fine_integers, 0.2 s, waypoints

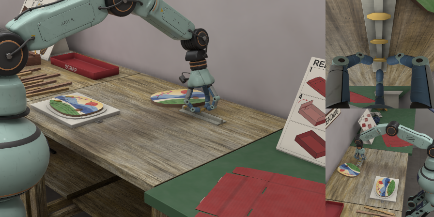R 641 -117 26, 1 -24 -97, 89 -44 12, 32, tips 0 -25 132, 21 13 132, -19 11 130. Base. Camera -548 -1307 660, 60 72 -35, 77 -64 1
64062,-11743,2597,24885,15269,-1738,3201,0,-2487,13216,2138,1321,13179,-1906,1101,13038,0,0,0

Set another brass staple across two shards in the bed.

63387,-11130,4483,25025,15053,-1760,1634,0,-2292,13088,1899,1057,13051,-1813,1005,13040,7,2,0
